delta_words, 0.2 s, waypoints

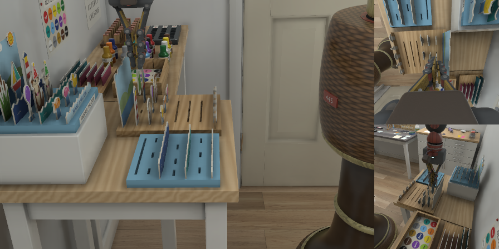R -123 316 1004, 0 100 0, -100 0 5, 1. Camera 1261, -2 43 90, 100 4 0

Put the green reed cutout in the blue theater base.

R right 1 up 43 near 11 tipaway 0 close 1
